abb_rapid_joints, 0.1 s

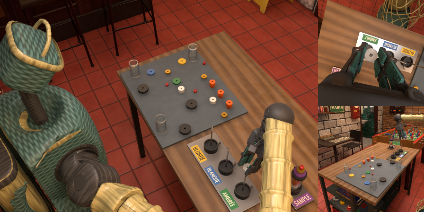R joints 122 78 65 116 -66 -105 52, 530 -443 1047, -32 8 -95, 22 98 1, 28. Torso joints 624. Base. Camera -52 -792 2124, 37 54 -76, 77 -63 -7
MoveAbsJ [122.3,77.6,64.9,116.2,-65.9,-104.6,52.4], vmax, fine, tool0;
g_MoveTo 28.2;
Set_torso [624.2];
Set_base [0.0,0.0,0.0];

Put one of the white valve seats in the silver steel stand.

MoveAbsJ [122.2,77.8,64.7,116.4,-66.2,-104.4,52.3], vmax, fine, tool0;
g_MoveTo 20.3;
